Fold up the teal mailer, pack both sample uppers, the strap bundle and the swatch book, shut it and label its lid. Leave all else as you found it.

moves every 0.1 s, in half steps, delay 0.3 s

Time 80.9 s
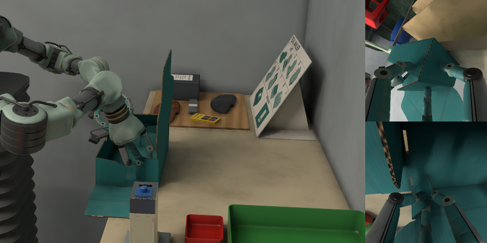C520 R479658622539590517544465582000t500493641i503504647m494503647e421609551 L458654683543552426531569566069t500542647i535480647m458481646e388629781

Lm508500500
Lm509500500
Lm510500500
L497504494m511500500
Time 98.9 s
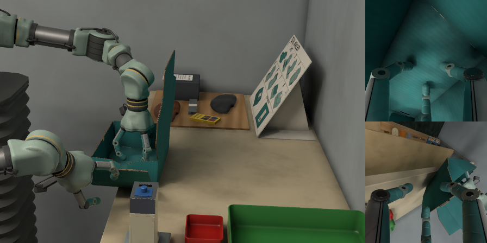C520 R457652578536561571509422562063t500461647i536520646m466520647e368619517 L473669657501600501547499588058t500540645i534481644m471484644e440601718

R526476576504482513500
R524482578506490511500i499501501
R523488579506494508500
R519494581i500500501
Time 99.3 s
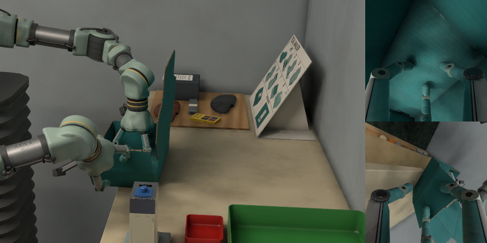C520 R461646590515561578503421561062t500461647i534520646m466520647e386621524 L473669657501600501547499588058t500540645i534481644m471484644e440601718

R517500579504500501500
R513510575503500500500
R510516566500500500500
R509522557492500500500
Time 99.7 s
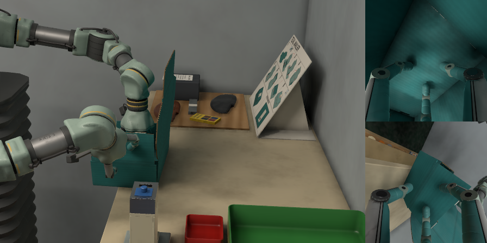C520 R464643603507559581505419559062t500461647i533521647m466520647e395622531 L473669657501600501547499588058t500540645i534481644m471484644e440601718

R507522547482502501500
R506520540469502503500i501500500
R504520533459502504500i500501500
R503524525453500504500
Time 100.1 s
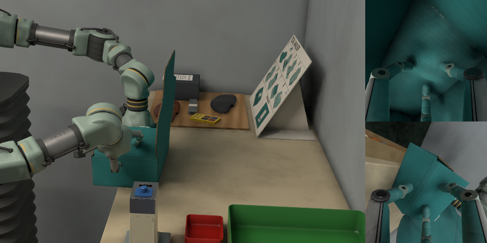C520 R465645614507559581504419559062t500461647i534520647m466520647e400625537 L473669657501600501547499588058t500540645i534481644m471484644e440601718

R503530523452500506500
R503538520453500504500
R501542518456502504500i501500500m499500500
R503542517458500503500
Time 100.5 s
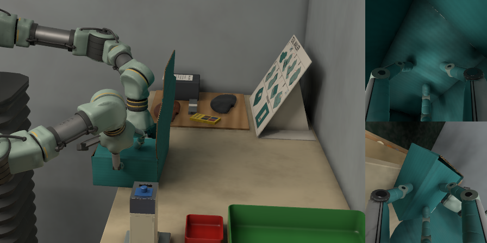C520 R466649618506574567506432573062t500461646i534520646m466520647e407621540 L473669657501600501547499588058t500540645i534481644m471484644e440601718

R501536516456500504500
R501528516455500506500
R501524516452502506500t500503499i496497499m504497499
R501524513453502504500t500507499i492494498m508494498
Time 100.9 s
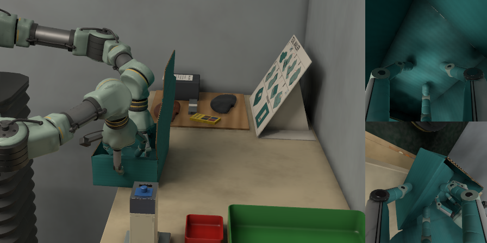C520 R466655620505588546507453588064t500459646i534521647m466520646e414615546 L473669657501600501547499588058t500540645i534481644m471484644e440601718

R501526510456500504500t500508499i491494498m509494498
R500534506462500504500t500509499i492494499m508494499
R500538503470500504500t500509499i494495499m506495499
R499536499479500504500t500509498i495496498m505496498
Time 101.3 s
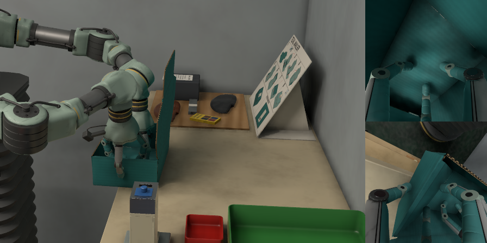C520 R467659622503598522509478597062t500459646i532520646m468520646e423609554 L473669657501600501547499588058t500540645i534481644m471484644e440601718

R499526496486500503500t500513498i493495498m508495498
R500516494t500514497i493495498m508495498
R500508494t500514497i492495498m508494498
R499504496t500514496i492495497m508494497
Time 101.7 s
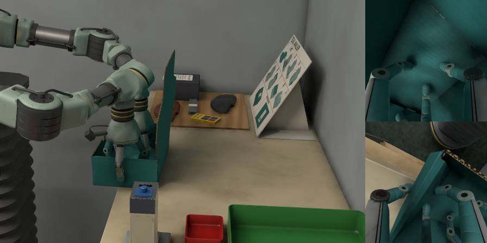C520 R466664622501600503509497600047t500462646i524515644m476515644e427605562 L473669657501600501547499588058t500540645i534481644m471484644e440601718

R499500496t500515497i492495497m508494497
R499500496t500515496i493495497m508494497
R500498494t500516496i493494497m508493496
R499498493t500516495i492493497m508492496
